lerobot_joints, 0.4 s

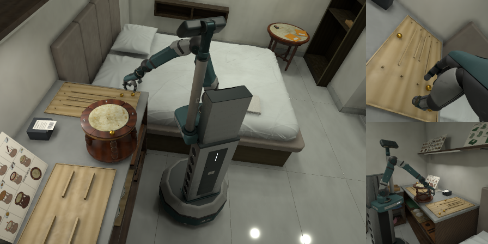R joints -52 16 116 11 0, 376 424 967, -1 -1 -100, 62 78 -1, 26, tips 15 19 124, 15 75 125, 6 43 74. Torso joints 591. Base. Camera -960 663 2048, 63 -31 -71, -34 -93 11
{"j1.pos": -51.7, "j2.pos": 16.5, "j3.pos": 116.3, "j4.pos": 10.9, "j5.pos": 0.2, "grip.pos": 27, "thumb_x.pos": 15.2, "thumb_y.pos": 18.6, "thumb_z.pos": 124.4, "index_x.pos": 15.3, "index_y.pos": 75.1, "index_z.pos": 125.4, "middle_x.pos": 6.4, "middle_y.pos": 43.4, "middle_z.pos": 73.9, "t1.pos": 591.5, "forward.pos": 0.0, "left.pos": 0.0, "turn_left.pos": 0.0}

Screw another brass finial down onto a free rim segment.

{"j1.pos": -43.5, "j2.pos": 27.7, "j3.pos": 111.9, "j4.pos": 3.3, "j5.pos": -0.2, "grip.pos": 27, "thumb_x.pos": 15.4, "thumb_y.pos": 18.4, "thumb_z.pos": 124.4, "index_x.pos": 15.3, "index_y.pos": 75.2, "index_z.pos": 125.4, "middle_x.pos": 6.4, "middle_y.pos": 43.4, "middle_z.pos": 73.7, "t1.pos": 591.5, "forward.pos": 0.1, "left.pos": 0.0, "turn_left.pos": 0.0}
